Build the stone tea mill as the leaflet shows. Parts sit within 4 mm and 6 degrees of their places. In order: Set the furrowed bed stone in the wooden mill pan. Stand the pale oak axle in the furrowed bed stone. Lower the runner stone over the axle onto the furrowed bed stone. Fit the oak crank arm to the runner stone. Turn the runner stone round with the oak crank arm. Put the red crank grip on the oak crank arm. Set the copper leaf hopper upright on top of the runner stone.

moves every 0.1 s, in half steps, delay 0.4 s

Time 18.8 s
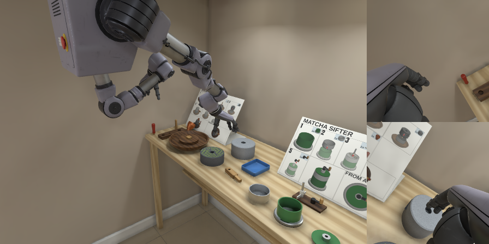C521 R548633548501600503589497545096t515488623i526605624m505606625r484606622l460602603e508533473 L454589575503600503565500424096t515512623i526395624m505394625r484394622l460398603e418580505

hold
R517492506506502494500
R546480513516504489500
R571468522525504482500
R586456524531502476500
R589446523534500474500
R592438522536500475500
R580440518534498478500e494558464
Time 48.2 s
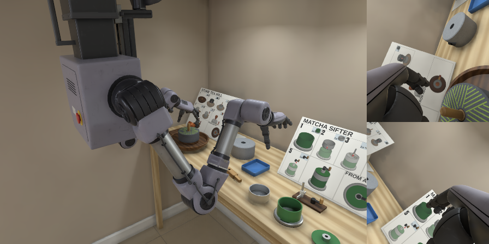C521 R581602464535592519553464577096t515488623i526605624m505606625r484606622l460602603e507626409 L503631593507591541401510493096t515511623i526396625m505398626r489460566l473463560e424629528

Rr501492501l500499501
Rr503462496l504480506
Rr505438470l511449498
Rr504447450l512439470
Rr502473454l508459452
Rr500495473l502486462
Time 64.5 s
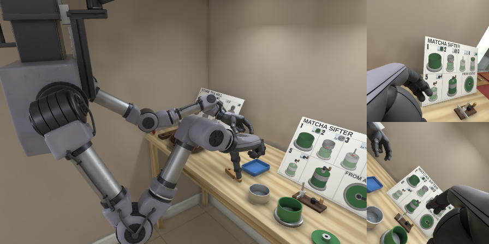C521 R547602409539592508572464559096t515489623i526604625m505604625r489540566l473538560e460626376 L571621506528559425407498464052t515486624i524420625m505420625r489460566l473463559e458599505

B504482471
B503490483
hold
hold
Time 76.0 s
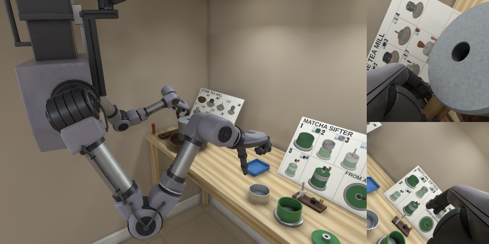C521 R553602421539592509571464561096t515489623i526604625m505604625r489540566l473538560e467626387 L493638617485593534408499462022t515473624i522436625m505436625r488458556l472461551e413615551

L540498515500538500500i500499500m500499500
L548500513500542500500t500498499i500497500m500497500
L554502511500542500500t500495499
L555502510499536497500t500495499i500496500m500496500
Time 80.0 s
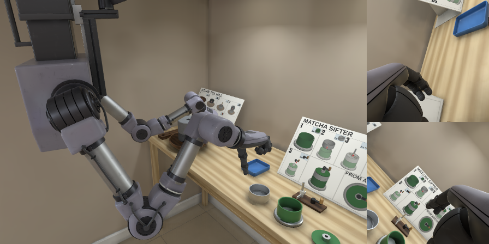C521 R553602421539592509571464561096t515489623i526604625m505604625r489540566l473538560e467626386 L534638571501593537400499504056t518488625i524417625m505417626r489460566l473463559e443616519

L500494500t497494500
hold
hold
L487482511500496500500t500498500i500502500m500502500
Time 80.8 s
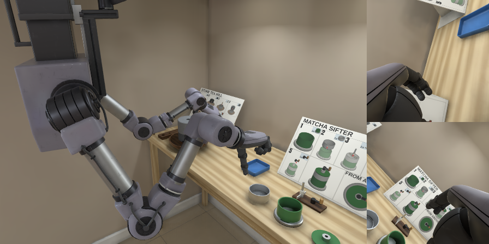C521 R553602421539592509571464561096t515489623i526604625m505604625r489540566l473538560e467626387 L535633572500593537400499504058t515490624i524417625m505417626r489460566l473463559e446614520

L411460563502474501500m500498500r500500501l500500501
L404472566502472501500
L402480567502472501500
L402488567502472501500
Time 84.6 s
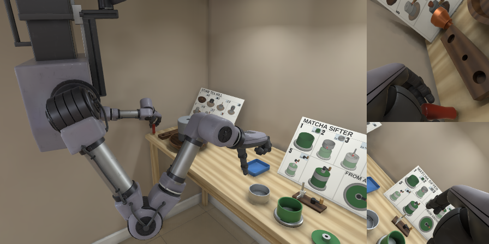C521 R553602421539592509571464561096t515489623i526604625m505604625r489540566l473538560e467626387 L445657634469591527434500425027t515476624i522435625m505432625r489460566l473462560e373606562

Lm500504501
Lt500497500i500503500m500499500
Lt500489498i499506499m500502498r500500499l500500499
Lt501485497i499508499m500503498r500500497l500500497
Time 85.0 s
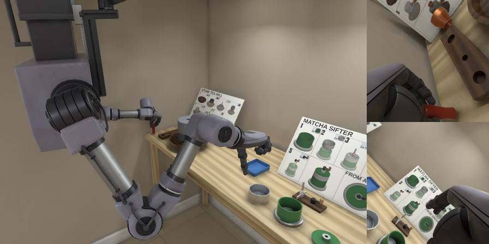C521 R553602421539592509571464561096t515489623i526604625m505604625r489540566l473538560e467626387 L445656634469591528434500425020t515473625i522439626m505437625r489460566l473462560e373606562

Lt501488497m500505498
Lt502487497i499508498m500505498r500500497
Li499508497r500500497l500500498
Lm500506498l500500498
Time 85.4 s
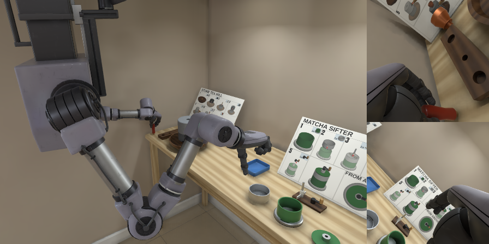C521 R553602421539592509571464561096t515489623i526604625m505604625r489540566l473538560e467626387 L445657634469591527434500425019t515472625i522440626m505437625r489460566l473462559e373606562

L501482498t502487496r500500497l500500498
L501458494t502486496r500500497l500500498
L506432483500504500500l500499498
L513418463498508499500t502485496i499509497m500506497r500499497l500499498
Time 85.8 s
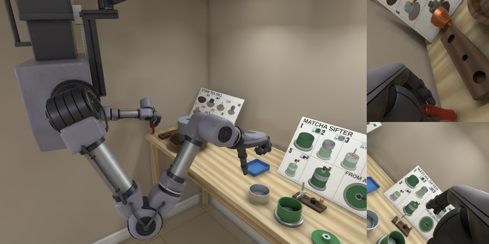C521 R553602421539592509571464561096t515489623i526604625m505604625r489540566l473538560e467626387 L445657634469591527434500425018t515472625i522440626m505438625r489460562l473462556e373606562

L523416442498510499500t502484495i499510497m500507497l500499498
L531420425499514502500t502483495l500499498
L537430415499516502500r500499499
L541436413497516501500r500498499l500499499
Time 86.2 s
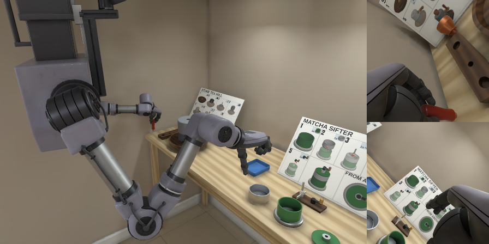C521 R553602421539592509571464561096t515489623i526604625m505604625r489540566l473538560e467626386 L446646631470591528433501426018t515471624i522440626m505438625r489460558l473462553e370599566

L546442411497518501500i499510496
L550446413497520501500
L558450411498520499500
L562452416500520500500
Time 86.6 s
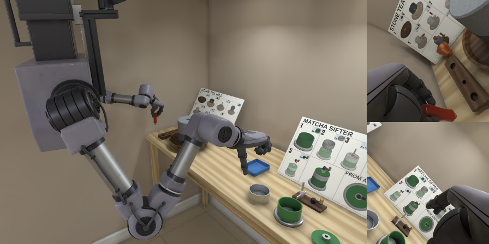C521 R553602421538592509571464561096t515489623i526604625m505604625r489540566l473538560e467626386 L452630616473591532425501434017t515471624i522440626m505438625r488458556l472461551e365583574

L569458416499522502500
L576460420499524502500
L582466426500524500500
L589470430500526500500
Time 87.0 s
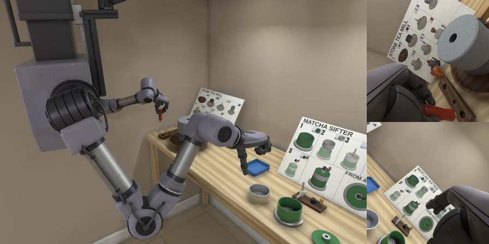C521 R553602421539592509571464561096t515489623i526604625m505604625r489540566l473538560e467626387 L463619598478591534417501445017t515471624i522440625m505438625r488457556l472460551e375602565

L594478437499526502500
L598482445499526502500
L604492455500526500500
L606502463500526500500
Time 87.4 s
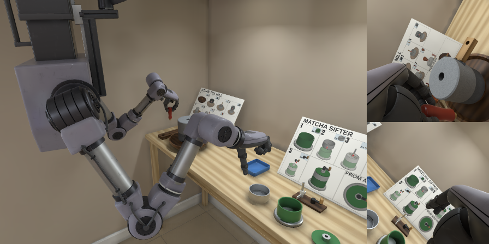C521 R553602421539592509571464561096t515489623i526604625m505604625r489540566l473538560e467626387 L480611581485592537408501460017t515471624i522440625m505438625r488457556l472460551e408623541

L601516472498524499500
L593530481499520497500
L573540490499516497500t503483495
L550542495501512498500
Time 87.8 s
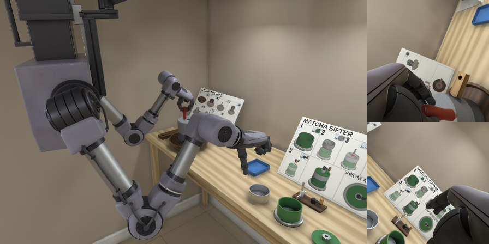C521 R553602421539592509571464561096t515489623i526604625m505604625r489540566l473538560e467626387 L501608570491592539402500478017t515471624i522440625m505438625r488457556l472460551e434622522

L525528501501506498500
hold
hold
hold
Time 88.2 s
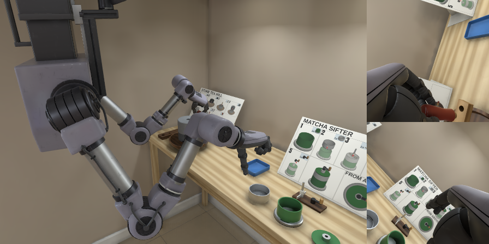C521 R553602421539592509571464561096t515489623i526604625m505604625r489540566l473538560e467626387 L519614566496592539400500492017t515471624i522440625m505438625r488457556l472460551e443618515

L501512498497500501500
L502524497496500502500
L501526498498500503500
L500522500
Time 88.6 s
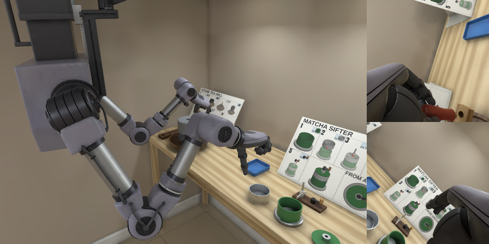C521 R553602421539592509571464561096t515489623i526604625m505604625r489540566l473538560e467626387 L521617567498592540400500493017t515471624i522440625m505438625r488457556l472460551e443618515

L498518503
L497518505
hold
L499504502
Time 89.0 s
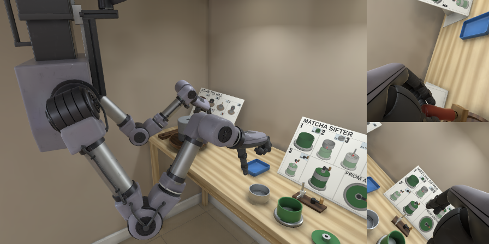C521 R553602421539592509571464561096t515489623i526604625m505604625r489540566l473538560e467626387 L521621566496592538400498494017t515471624i522440625m505438625r488457556l472460551e442619515

hold
hold
Lt502487497i499508498m500505498
Lt501496499i500503499m500502499
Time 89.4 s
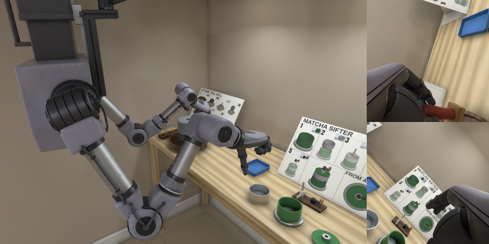C521 R553602421539592509571464561096t515489623i526604625m505604625r489540566l473538560e467626387 L521624567496592538400498494017t515471624i522440625m505438625r488457556l472460551e440620515

Lt500501500i500499500m500499500
hold
Li500499500m500499500
Lt500501500i500499500m500499500
Lt500503500i500497500m500497500
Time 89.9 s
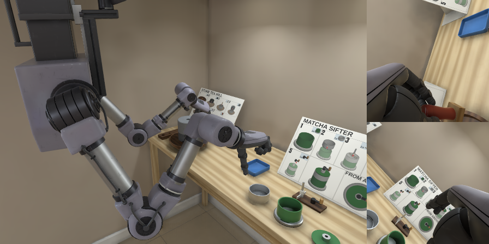C521 R553602421539592509571464561096t515489623i526604625m505604625r489540566l473538560e467626387 L521624567496592538400499494018t515472625i522440626m505438625r488457556l472460551e440620515

Lt500507500i501491500m500493500r500501503l500501502
Lt500509500i501488500m500490500r500501505l500501504
Lt500505500r500501505l500501504
Lr500501506l500501505
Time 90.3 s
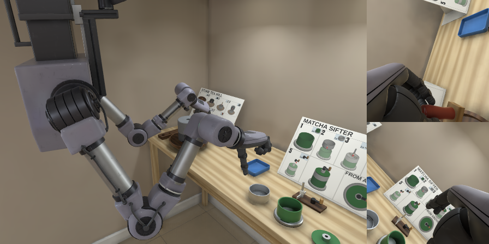C521 R553602421539592509571464561096t515489623i526604625m505604625r489540566l473538560e467626387 L521624567496592538400498494021t515473625i522438626m505436625r488457556l472460551e440620515

Lr500501505l500501504
L500496500r500501504l500501504
L500482500
L500468500r500501501
